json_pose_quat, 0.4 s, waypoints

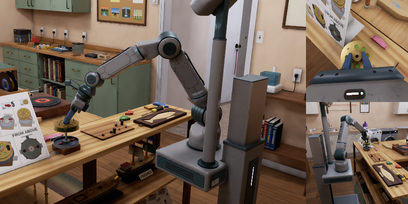R 450 504 143, 35 43 -83, 79 -61 1, 29. Base. Camera -832 1265 658, 67 -69 -28, -70 -71 4
{"arm": {"position": [0.450, 0.504, 0.143], "rotation": [0.123, -0.858, -0.423, -0.262], "gripper": 0.029}, "base": [0.000, 0.000, 0.000]}

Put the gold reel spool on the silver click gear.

{"arm": {"position": [0.447, 0.509, 0.135], "rotation": [0.124, -0.859, -0.419, -0.266], "gripper": 0.023}}
